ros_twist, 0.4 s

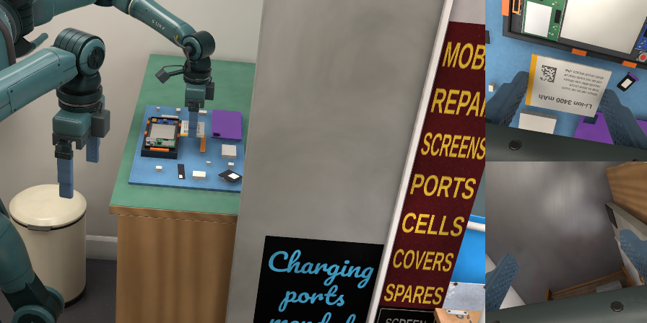R 363 -205 262, 0 0 -100, 0 100 0, 110. L 427 412 68, 1 1 -100, -18 98 0, 78. Base. Camera 729 -1193 880, -9 87 -48, 98 16 10

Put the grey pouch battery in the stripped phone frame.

right_twist: {linear: {x: 0.000, y: 0.000, z: 0.000}, angular: {x: 0.00, y: 0.00, z: 0.00}}
right_gripper: {position: 0.110}
left_twist: {linear: {x: -0.164, y: 0.019, z: -0.019}, angular: {x: 0.00, y: 0.00, z: 0.00}}
left_gripper: {position: 0.072}
cmd_vel: {linear: {x: 0.000, y: 0.000}, angular: {z: 0.000}}
